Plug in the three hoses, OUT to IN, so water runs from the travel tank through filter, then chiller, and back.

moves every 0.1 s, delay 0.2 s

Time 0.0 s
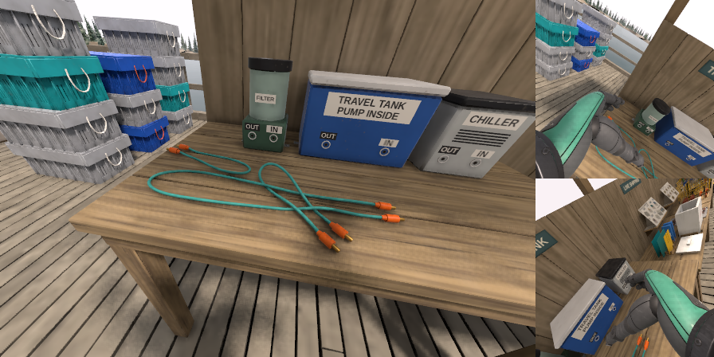C535 R587470292483539591599507515096t515488623i521606624m504606625r487607622l472604602e618506204 L422459310577545545552498414096t515512623i521394624m504394625r487393622l472396602e386518240 E488518

hold
R500496499 L500496498
R501489497501500500500e504492503 L501488496501500500500e505492505
R501480495e507483504 L502478495e508485506
R501473495e507474503 L502471495e511477505
R501474497e505472501 L501472497e510476504
R500476500e504473500 L500475500e509477502
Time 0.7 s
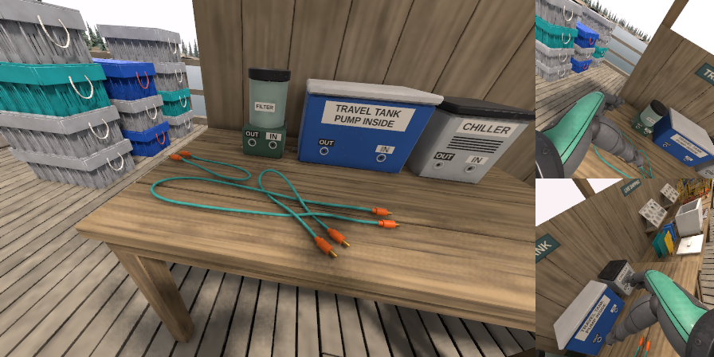C534 R587469294483538591599507515096t515488623i521606624m504606625r487607622l472604602e619508207 L422459311577544546552499414096t515512623i521394624m504394625r487393622l472396602e388520244 E488518

R499479502e504475500 L499480502e507479500
R499481502e504476500 L499482502e506482499
R500481501e504477500 L500482502e506482499
R500481501e504476500 L501481502e506481500
R500482502e504476502 L500482502e507482500
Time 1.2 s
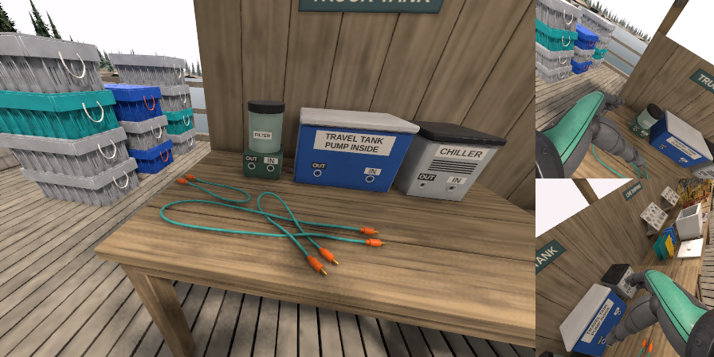C530 R585473301483538591599507516096t515488623i521606624m504606625r487607622l472604602e619510215 L420462318577544546552498415096t515512623i521394624m504394625r487393622l472396602e390524252 E488518

R499486503e506479504 L499486503e506485500
R499494504499500500500e505488507 L499496504499500500500e505494503
Re503496506 L499501503e504500503
hold
hold
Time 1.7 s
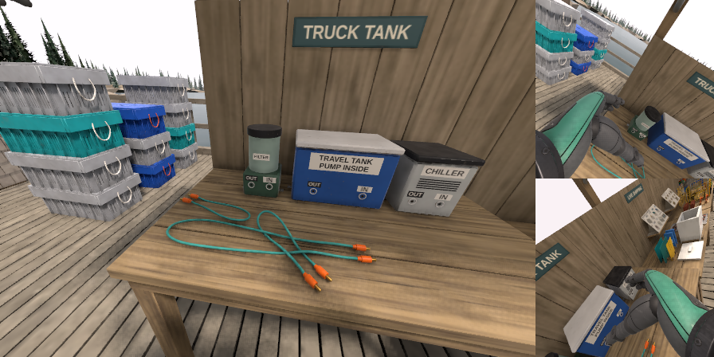C527 R584479309483539591599507516096t515488623i521606624m504606625r487607622l472604602e621511222 L418468325577545546552498415096t515512623i521394624m504394625r487393622l472396602e392528258 E488518

hold
hold
B500499499
B500495497
B500488494
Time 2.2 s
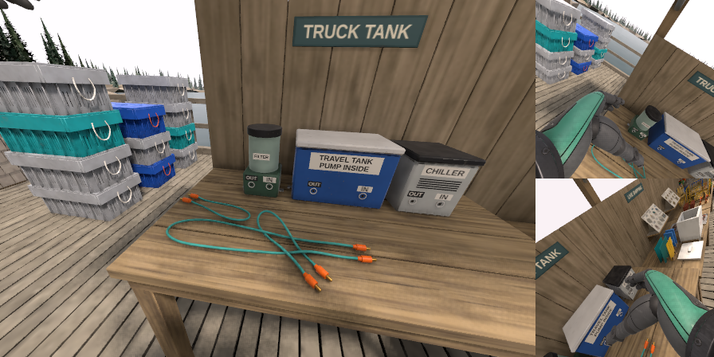C527 R584478308483539591599507516096t515488623i521606624m504606625r487607622l472604602e621511223 L418468325577545546552498415096t515512623i521394624m504394625r487393622l472396602e393528258 E488518

B500480491
B500472487
B500465483
B499459480
B499453477
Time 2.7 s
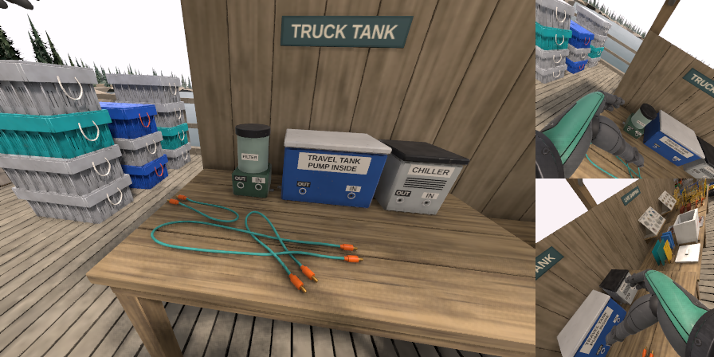C527 R584478308483539591599506516096t515488623i521606624m504606625r487607622l472604602e620511223 L418468325577544546552498415096t515512623i521394624m504394625r487393622l472396602e391528257 E488518

B499448475
B499444473
B499441471
L502499500 B499438470
B499436469
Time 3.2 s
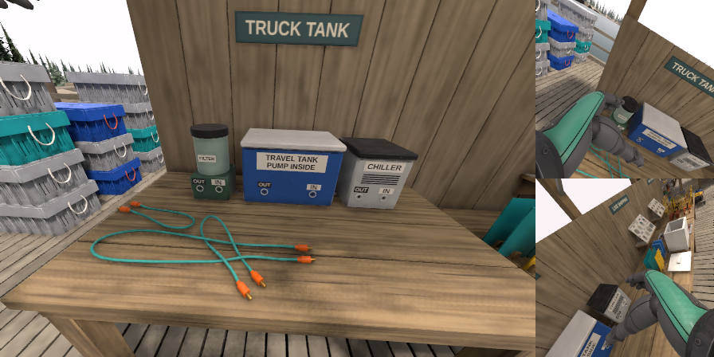C527 R584478308483539591599507516096t515488623i521606624m504606625r487607622l472604602e618511223 L418468325577545546552498415096t515512623i521394624m504394625r487393622l472396602e389528256 E488518

B498436469
B498436469
B498438470
B499440470
B499443472
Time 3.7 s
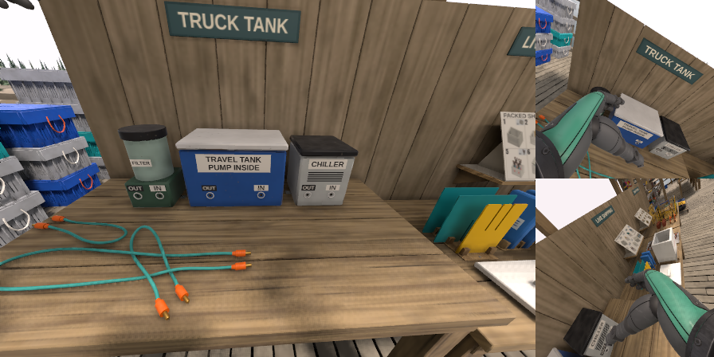C527 R584478308483539590599507516096t515488623i521606624m504606625r487607622l472604602e621511222 L419468325577545546552498415096t515512623i521394624m504394625r487393622l472396602e393528258 E488518

B499446474
B499451477
B499457479
B500463482
B500470485
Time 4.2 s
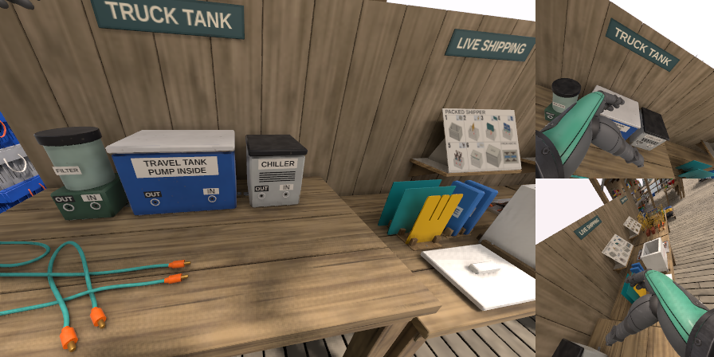C527 R584479308483539590599507516096t515488623i521606624m504606625r487607622l472604602e618511223 L419468325577545546552498415096t515512623i521394624m504394625r487393622l472396602e390528257 E488518

B500477488
B500485492
B500492496
hold
hold
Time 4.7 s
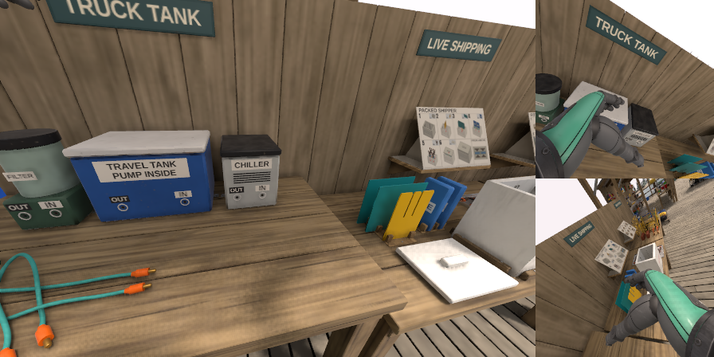C527 R584479308483539590598507516096t515488623i521606624m504606625r487607622l472604602e620511223 L419468325577545546552498415096t515512623i521394624m504394625r487393622l472396602e392528258 E488518

hold
hold
hold
hold
hold
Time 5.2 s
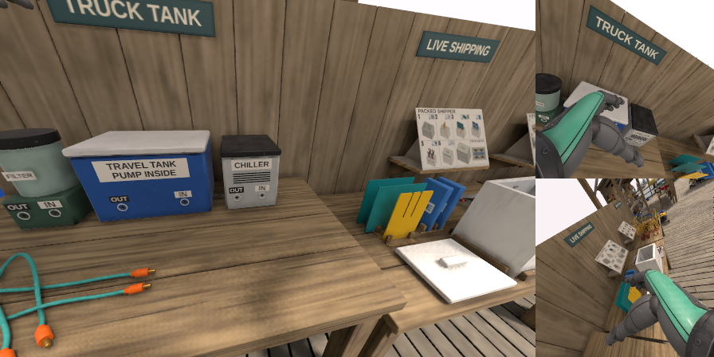C527 R584478308483539591599507516096t515488623i521606624m504606625r487607622l472604602e621511223 L418468325577545546552498415096t515512623i521394624m504394625r487393622l472396602e393528258 E488518

hold
E504502
E524509
E555520
E587532
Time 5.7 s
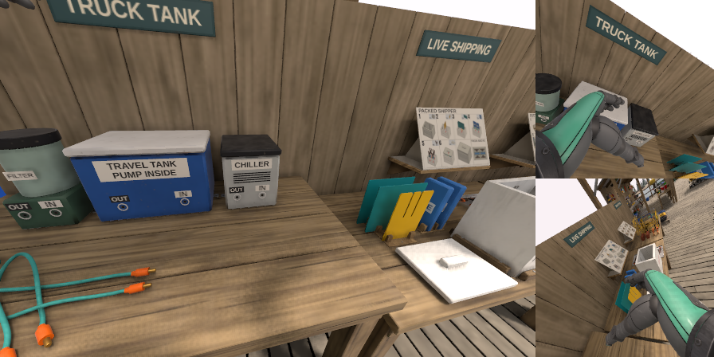C527 R584478308484539591599507515096t515488623i521606624m504606625r487607622l472604602e621511222 L419468326577545545552498414096t515512623i521394624m504394625r487393622l472396602e393528259 E488518

E606539
E605539
E582531
hold
hold
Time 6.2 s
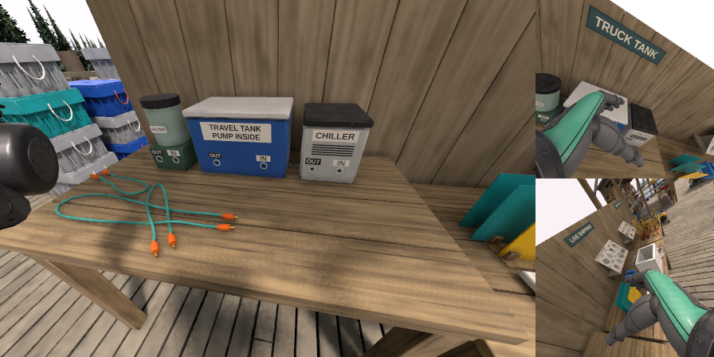C536 R611474266523539589596507472096t515488623i521606624m504606625r487607622l472604602e608507172 L469464351589545509511498401096t515512623i521394624m504394625r487393622l472396602e417524301 E513527

hold
hold
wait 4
Li498500500m500512501r500507501l500501501
Li496500500m500543488r500533498l502518507
Li495500500m501558464r502561474l505549500
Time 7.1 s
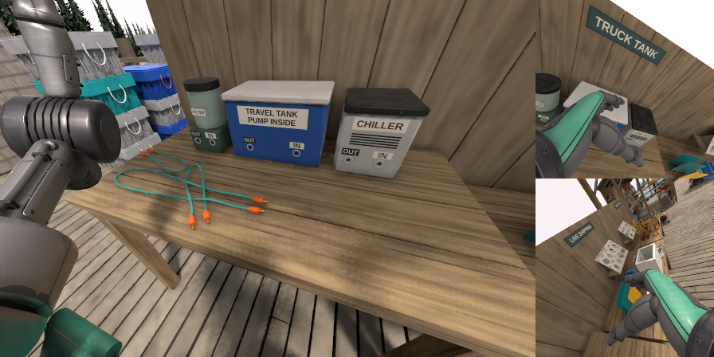C539 R615473253533539586592507461096t515488623i521606624m504606625r487607622l472604602e601506160 L484463354589545498499498400096t515512623i521394624m504394625r487393622l472396602e427524311 E520530

Lm502544455r502555453l507562474
Li498500500m502520465r504531452l505543454
Lm501505485r502507473
Lm501502493l501500480
Lm500500495r500500495
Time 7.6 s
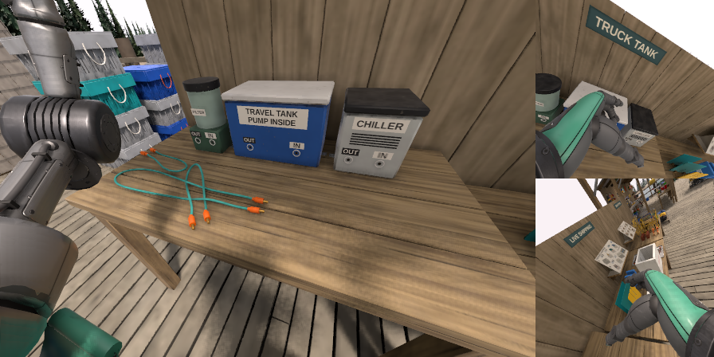C539 R615473253533539586592507461096t515488623i521606624m504606625r487607622l472604602e601506160 L484463354589545498499498400072t515512623i516396624m506455582r490459579l478461581e427524311 E520530

L499502500500501500500t500495501i500505501r500499495l501500496
L497508500500502500500t500490501i500510501m500500499l500500498
L494517500501504501500t500488501i500511501
L489528501502507502500t500487500i500513500
L485538502502510503500t500488500i500513500
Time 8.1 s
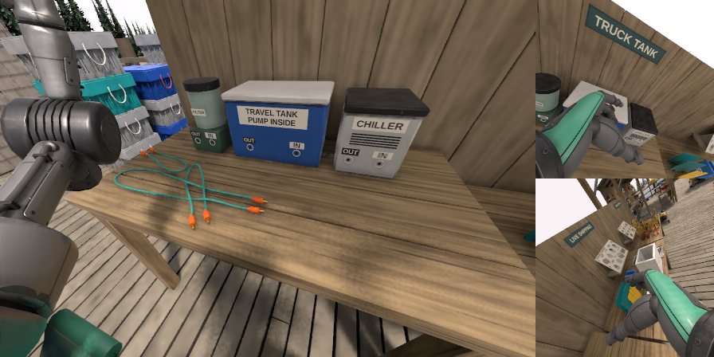C539 R615473253533539586592507461096t515488623i521606624m504606625r487607622l472604602e601506160 L484465354589545497498498400064t515507624i516400625m506456574r490460566l479461560e426525311 E520530

L482547502502513503500t500487500i500513500
L481552501502514503500t500486500i500513500
L481555501502515504500t500488500i500512500
L480554501502515504500t500490500i500512500
L481554501502515504500t500492500i500504500
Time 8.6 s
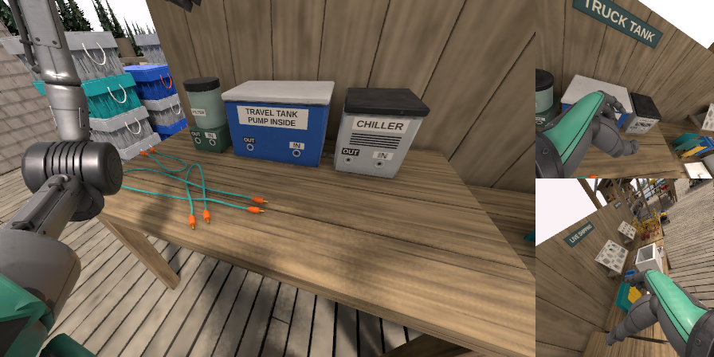C539 R615473253533539586592507461096t515488623i521606624m504606625r487607622l472604602e601506160 L477482354586548485483501401037t515490624i516419625m506456575r490459566l479461560e419541309 E520530

L481554501503515504500t500498500i500504500
L481555501503515504500t500497500i499502500
L481555501502514504500t500497499i500504499
L481555501502514504500t502479494i503520494m500500497r500500498l500500498e487518485
L481554501502515504500t500499500i500501500m499500500r500501500l500501500e485514484
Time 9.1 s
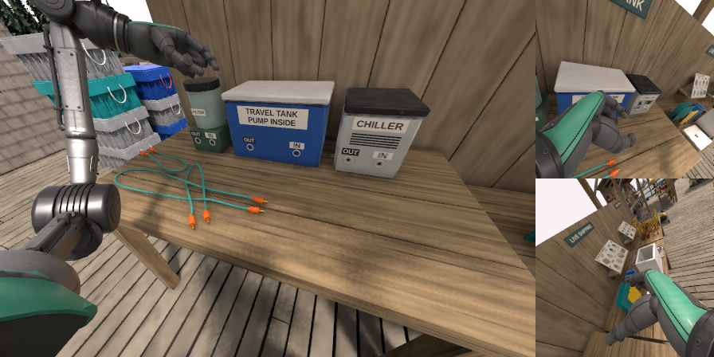C539 R615473253533539586592507461096t515488623i521606624m504606625r487607622l472604602e601506160 L466513354576555465456504410018t515477624i515431625m506457575r490459566l479461560e413558303 E520530

L481554501503515504500t501487497i501512497m500500498r500500499l500500499e482508484
L482554501503514504500t499509503i498489503m500500501r500500501l500500501e485507486
L482554501503514504500m500500501e486502487
L482555501502514504500e490501491
L481554500503515504500e491498493
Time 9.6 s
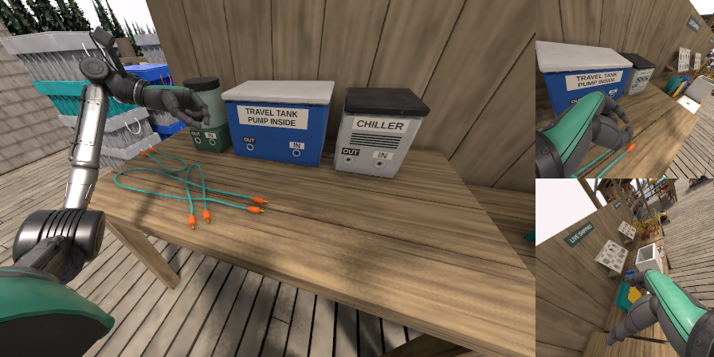C539 R615473253533539586592507461096t515488623i521606624m504606625r487607622l472604602e601506160 L456541354561562451435504424001t516465622i516442623m506457573r490460565l479461559e405565295 E520530

L482555500503515504500e496500497
L482554501503514504500e499498500
L483552500502513504500e501498502
L485545500503512503500e504498504
L488536500503510503500e506500505
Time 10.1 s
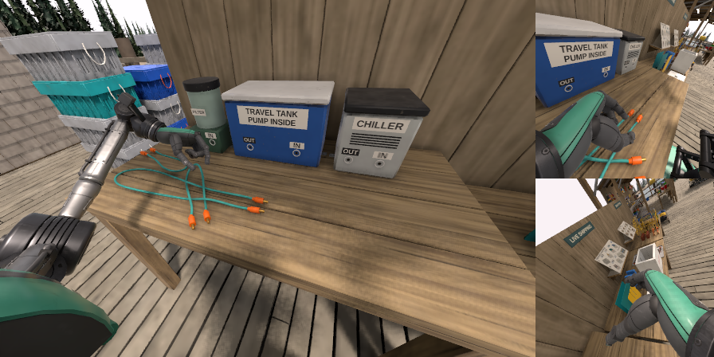C539 R615473253533539586592507461096t515488623i521606624m504606625r487607622l472604602e601506160 L446569354543567440418502443014t515474625i515432625m506456574r490460566l478461559e402566292 E520530

L492525500502507502500e505500505
L495515500501504501500e501498503
hold
hold
hold
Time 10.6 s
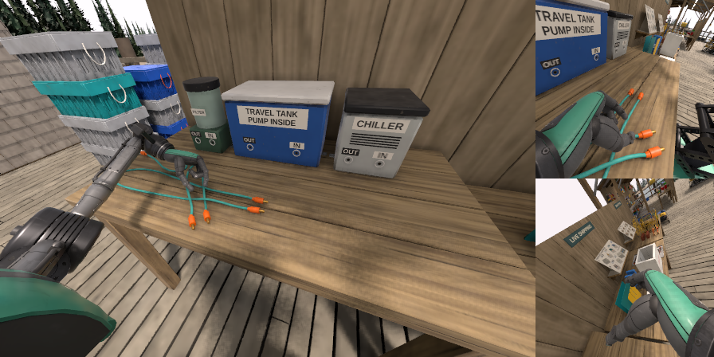C539 R615473253533539586592507461096t515488623i521606624m504606625r487607622l472604602e601506160 L440586354531571436410500456014t515474625i515432625m506456574r490460566l478461559e404565294 E520530

hold
L501503498500500501500
L501505495
L502507493
L502507493
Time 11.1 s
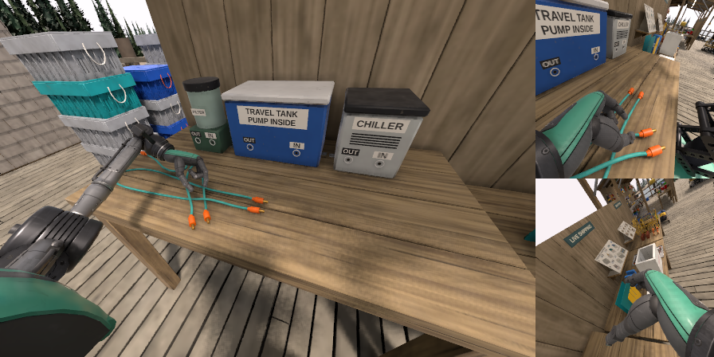C539 R615473253533539586592507461096t515488623i521606624m504606625r487607622l472604602e601506160 L440586354531571437410500456014t515474625i515432625m506456574r490460566l478461559e403565294 E520530

L502507493
L501506494
L501504497
hold
L500500500
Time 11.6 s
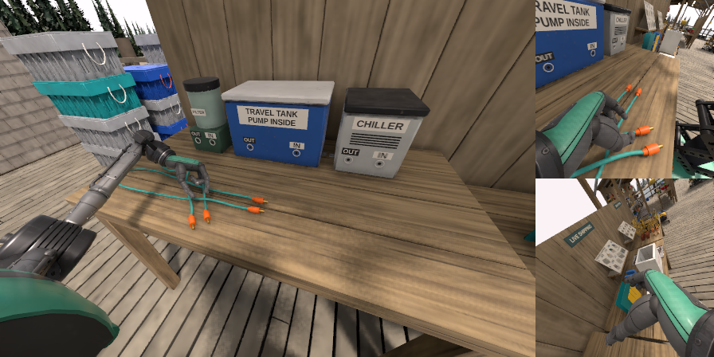C539 R615473253533539586592507461096t515488623i521606624m504606625r487607622l472604602e601506160 L441590350530571437410499456014t515474625i515432625m506456574r490460566l478461559e401567290 E520530

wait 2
L502503496
L504507492
L506512486
L508516482
L508518481
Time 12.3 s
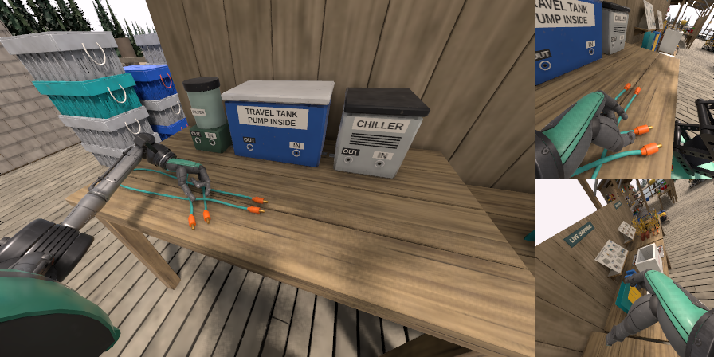C539 R615473253533539586592507461096t515488623i521606624m504606625r487607622l472604602e601506160 L441592349530571437410499456014t515474625i515432625m506456574r490460566l478461559e400568289 E520530

L507517484
L505515490
L503513494
L502510497
L502509496499500500500
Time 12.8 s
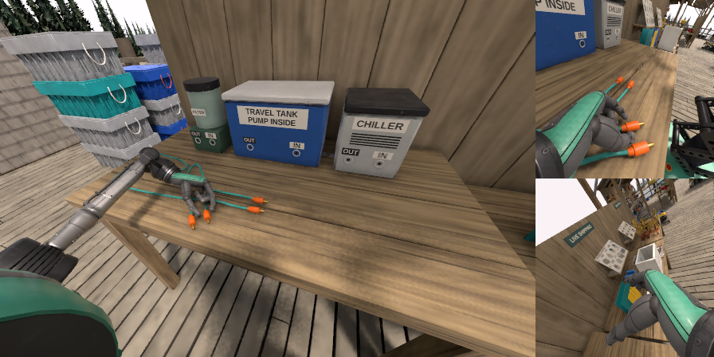C539 R615473253533539586592507461096t515488623i521606624m504606625r487607622l472604602e601506160 L445600341530571437410499456014t515474625i515432625m506456574r490460566l478461559e396571281 E520530

hold
Lr499500501
L501507497l500499501
Ll500499502
hold
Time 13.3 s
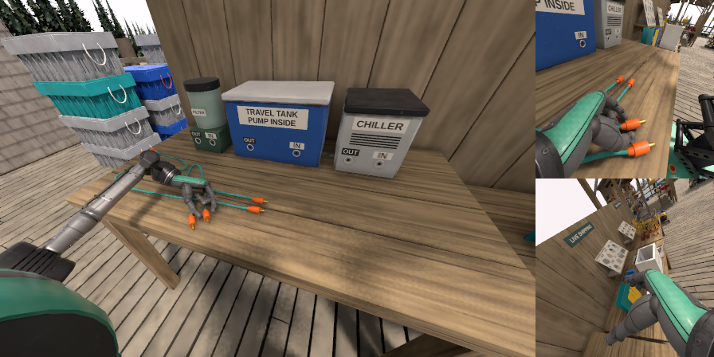C539 R615474253533539586592507461096t515488623i521606624m504606625r487607622l472604602e601506161 L446602341531573439410501456014t515474625i515432625m506456574r490460566l479461559e395572280 E520530

Lt500494500i500504500l500500501
Li500505500
Lt500494500i500505500
Lt500495500i500505500
Lt500500499i500505500
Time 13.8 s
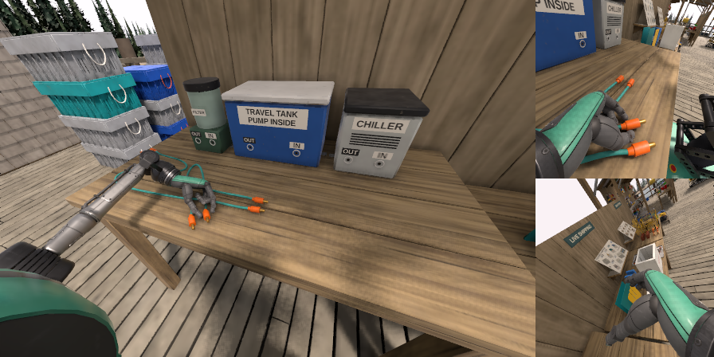C538 R615473253533539586592507461096t515488623i521606624m504606625r487607622l472604602e601506161 L446602341531574440410501456009t515470625i516435626m506457574r490460566l480461559e395572280 E520530

Lt501487496i502513496m500500499r500500499l499500500
Lt503472489i505527489m500500497r500500497l500499498
Lt505460481i508536480l500500497
Li508536480m500500497r500500497
Lm500500497r500500497l500500497
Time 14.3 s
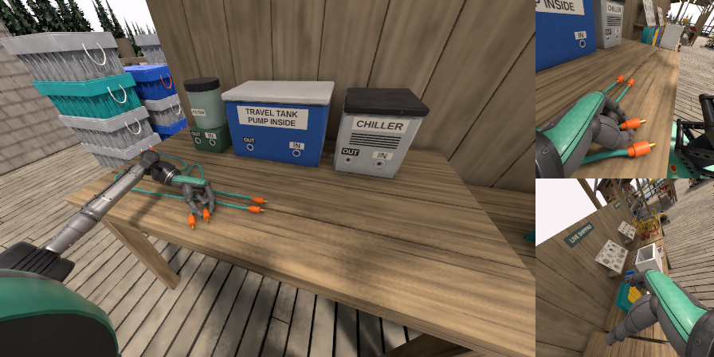C539 R615473253533539586592507461096t515488623i521606624m504606625r487607622l472604602e601506161 L446602341531573439410501456004t515468624i515440625m506456573r490460565l479461558e395572280 E520530

L500506496496500499500m500500497
Lt505461480m500500497r500500497l500499498
L499506497m500500497l500499498
Li508537479m500500497r500499497l500499498
hold
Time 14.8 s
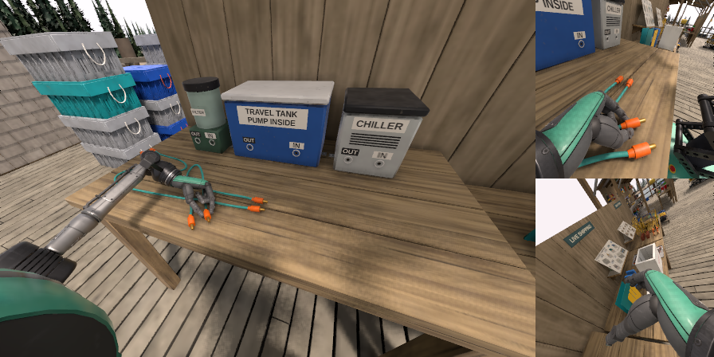C539 R615473253533539586592507461096t515488623i521606624m504606625r487607622l472604602e601506160 L446602341531573439410501456003t516466624i516440625m506456569r490460561l479461554e395572280 E520530

L499503497m500500497r500499497l500499498
L498499497
L501492498497498500500
L506484501497496500500m500499498r500499498l499499499
L514476505498492500500
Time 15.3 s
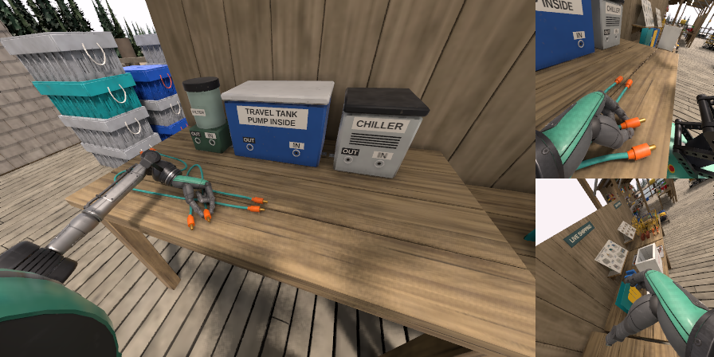C539 R615473253533539586592507461096t515488623i521606624m504606625r487607622l472604602e601506160 L446601341530572438410501457003t516466624i516440625m506456565r490459558l479459552e395572281 E520530

L523471508500488500500
L532471511500484500500r500498499
L538472513500481500500
L540473514500480500500
L540474514500480500500
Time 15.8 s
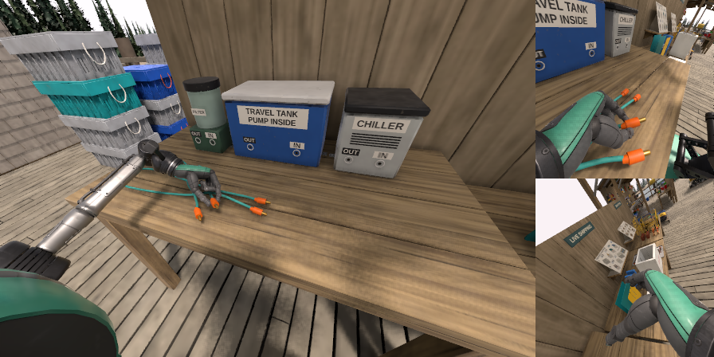C539 R615473253533539586592507461096t515488623i521606624m504606625r487607622l472604602e601506160 L455590344540571442418499443004t516466624i516440625m506455563r490458556l478458551e394570280 E520530

L539477514500479499500
L536482514501479499500e499495502
L530488513501479500500
L525494513501479500500
L523499513500479500500
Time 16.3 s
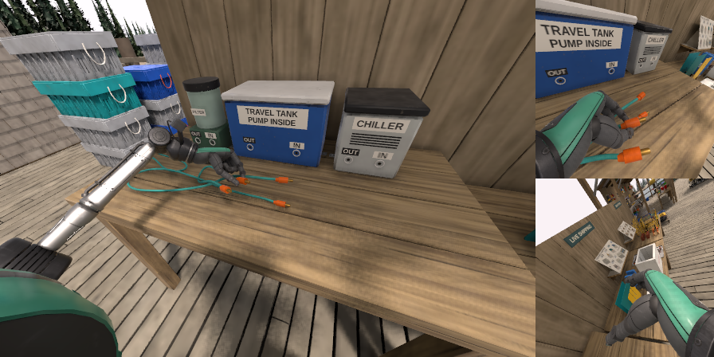C539 R615473253533539586592507461096t515488623i521606624m504606625r487607622l472604602e601506160 L475579351558571459442499418004t516466624i516440625m506455563r490457555l478458551e394569281 E520530

L522501513500479500500
L521501513500479501500
L521501512501479501500
L521501512501479500500
L521501512500479500500
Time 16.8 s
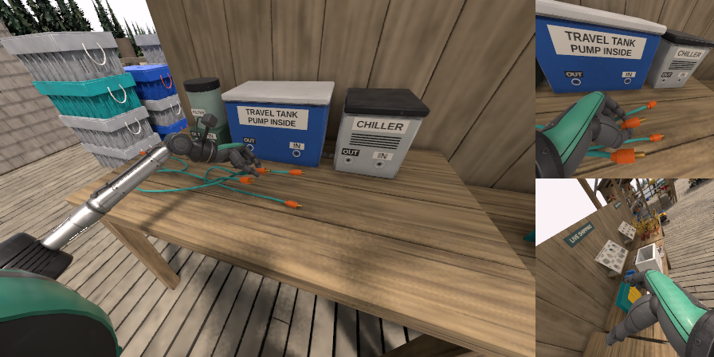C539 R615474253533539586592507461096t515488623i521606624m504606625r487607622l472604602e601506160 L488578359568571482475499403004t515466624i516440625m506455563r490457555l478458551e395569283 E520530

L522500512500479500500
L522500512500479501500
L522500512501479501500
L522501513501479500500
L522501513500479500500
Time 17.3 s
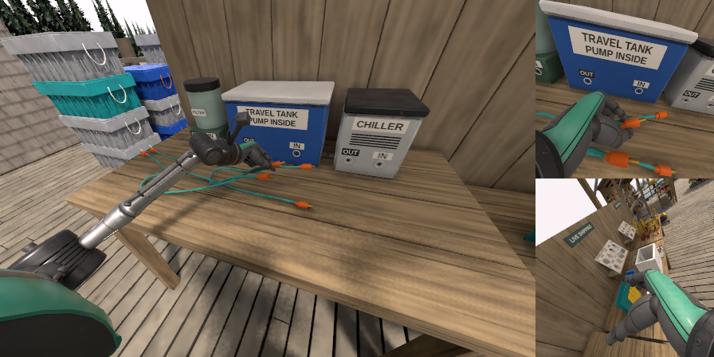C539 R615474253534539586592507461096t515488623i521606624m504606625r487607622l472604602e601506160 L498578366570571507511499401004t515466624i516440625m506455563r490457555l478458551e405575288 E520530

L522501512500479501500
L520502512500479502500
L518503512499479502500
L514505511498479502500
L511507511498479503500
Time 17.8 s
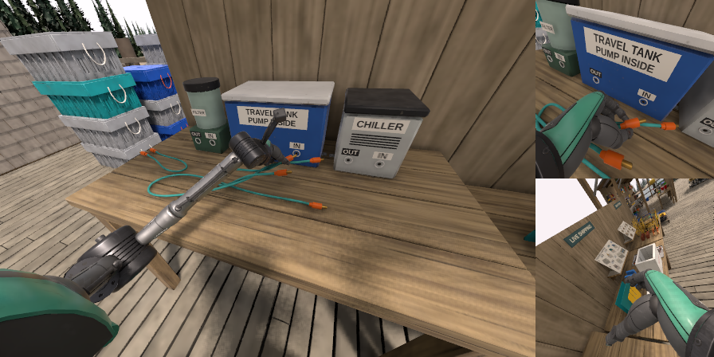C539 R615474253534539586592507461096t515488623i521606624m504606625r487607622l472604602e601506160 L508579373564571529542500409004t514466624i516440625m506455563r490457555l478458551e424582295 E520530

L509509511497480504500
L508509511497480504500e535493510
L507509511497480504500e535490509
L506509511497480504500t510461480e537489508
L507508511496481504500e538487506
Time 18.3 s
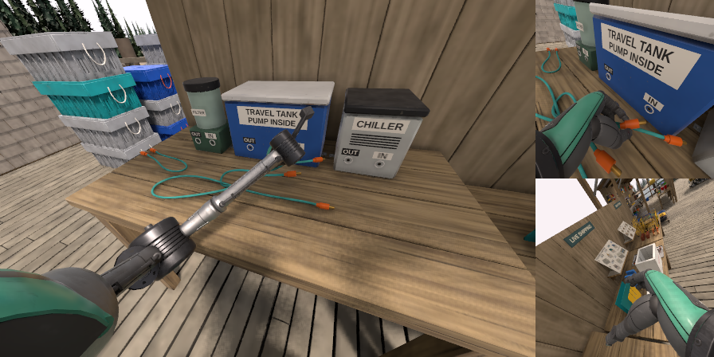C539 R615474253534539586592507461096t515488623i521606624m504606625r487607622l472604602e601506160 L514583380545575548573499432003t512466624i516440625m506455563r490457555l478458551e444581300 E520530

L507509511496482503500e537486505
L506506511498485503500e532485503
L505506510499489502500e525486502
L504503509499493502500t512461480i508537480
L503502507
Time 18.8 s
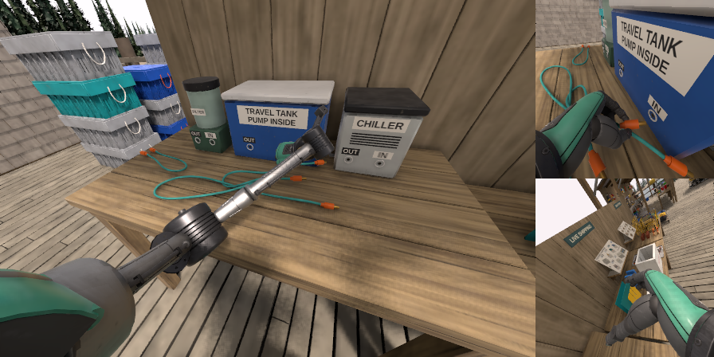C539 R615473253533539586592507461096t515488623i521606624m504606625r487607622l472604602e601506160 L516587385526580554590500456003t511466624i516440625m506455563r490457555l478458551e461575302 E520530

L502501505
L501500503
L500499502
hold
hold
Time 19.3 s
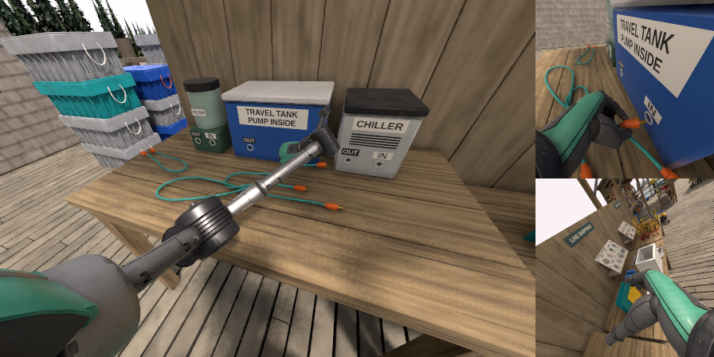C539 R615474253533539586592507461096t515488623i521606624m504606625r487607622l472604602e601506160 L518589390520581555593502464003t513465624i515439626m506455563r490457555l478458551e467571303 E520530

hold
L500501500500497500500
L500502500500495500500t511462480
L501503501500492500500
L501503502500491500500
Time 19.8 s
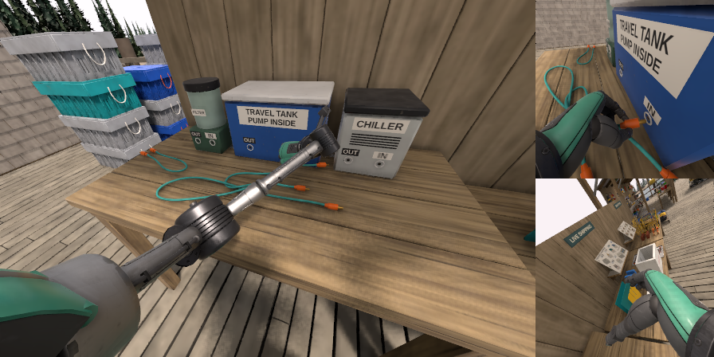C539 R615474253533539586592507461096t515488623i521606624m504606625r487607622l472604602e601506160 L518589390520581555593501465003t513465624i515439626m506455563r490457555l478458551e467571303 E520530

L501502501500491500500
L500502501500493500500
hold
hold
Lt507463481i509538479
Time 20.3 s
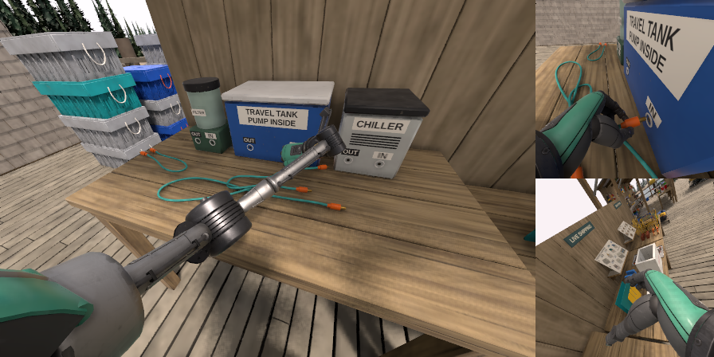C539 R615474253533539586592507461096t515488623i521606624m504606625r487607622l472604602e601506160 L518591391513581558597501477003t517465624i515438626m506455563r490457555l478458551e474567302 E520530

hold
hold
L500500498499502501500
L500500498499504501500
L500500498500506500500
L500500498500505500500
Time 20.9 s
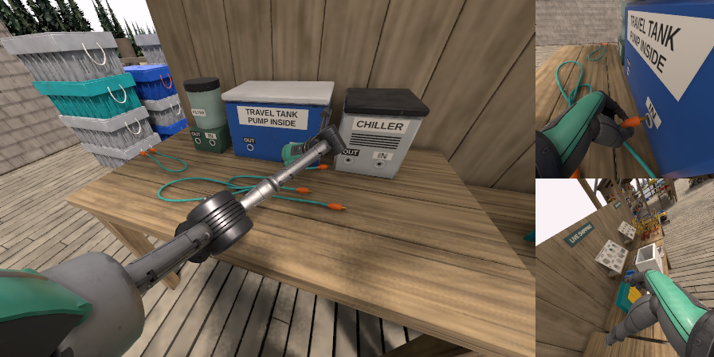C539 R615474253533539586592507461096t515488623i521606624m504606625r487607622l472604602e601506160 L518591391513581557597501477003t517465624i515438626m506455563r490457555l478458551e474567302 E520530

L500500498500503500500
hold
Lt505463481i509539478
hold
hold
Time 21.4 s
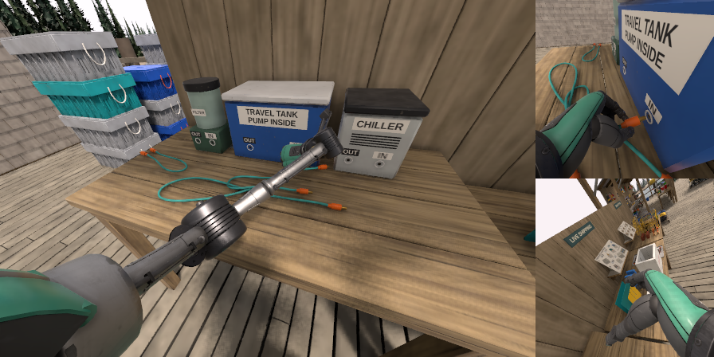C539 R615474253533539586592507461096t515488623i521606624m504606625r487607622l472604602e601506160 L518592390517581556595501470003t518465624i515438626m506455563r490457555l478458551e470570302 E520530

hold
hold
L499500501499502500500
L499500503499503500500
L500500505
L501500506500501500500
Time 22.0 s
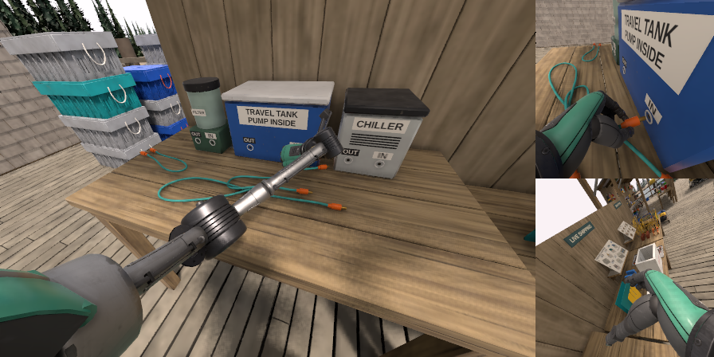C539 R615474253533539586592507461096t515488623i521606624m504606625r487607622l472604602e601506160 L518592390517581556595501469003t517465624i515438626m506455563r490457555l478458551e470570302 E520530

L502499506
L501498505t505464482
L501498503
hold
hold
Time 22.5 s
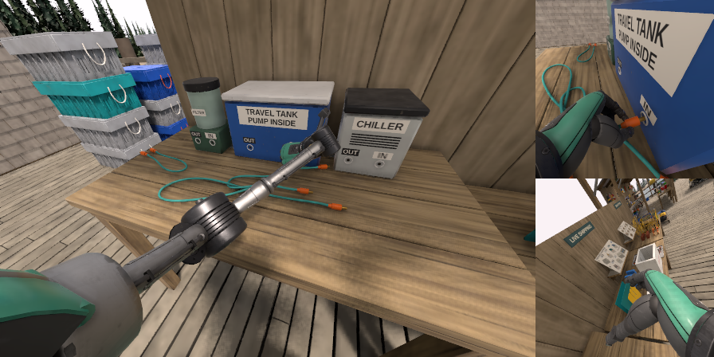C539 R615474253533539586592507461096t515488623i521606624m504606625r487607622l472604602e601506160 L519592393519581555594501467003t517465624i515438626m506455563r490457555l478458551e471569303 E520530

L502498502
L504497505
L505497507
L506497507
L506498506501501500500
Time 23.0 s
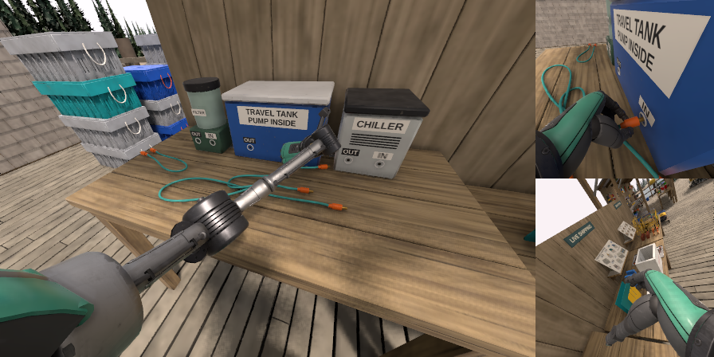C538 R615474253533539586592507461096t515488623i521606624m504606625r487607622l472604602e601506161 L519592394518581555594501467003t516465624i515438626m506455563r490457555l478458551e472568303 E520530

hold
hold
Lt507467483
hold
Lt504477491i505528488
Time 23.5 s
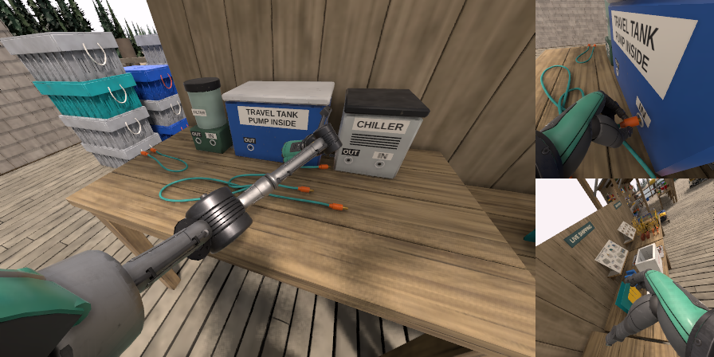C538 R615473253534539586592507461096t515488623i521606624m504606625r487607622l472604602e602506161 L520591395518581555594501467002t515463624i515437626m506455563r490457555l478458551e474566304 E520530

L502499502t501494498i501507498
L500499500500500500500t500501500i500499500
L499500499t500502500i499499500
L498501498501500499500t501502500i500499500
L498501496505500498500t501502500
L497501494510500496500t500504500i500498499
L496501493514501495500t500503500
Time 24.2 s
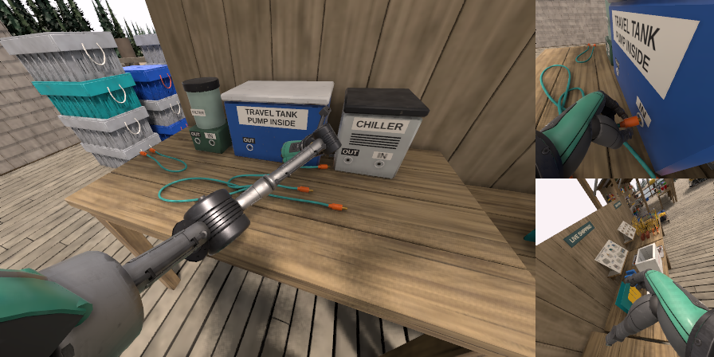C539 R615474253533539586592507461096t515488623i521606624m504606625r487607622l472604602e601506160 L520591394519581556594501467006t515465624i515433627m506455563r490457555l478458551e472567303 E520530

L495502493515501494500
L496501494513500494500t500502500i500502500m500501505r500501502l500501501
L498501495509500496500i500503500m500501506r500502506l501502505e486510497
L499500497505500498500t500502501r500502504l501501504
Li500502500m500502504r500501507l501502504
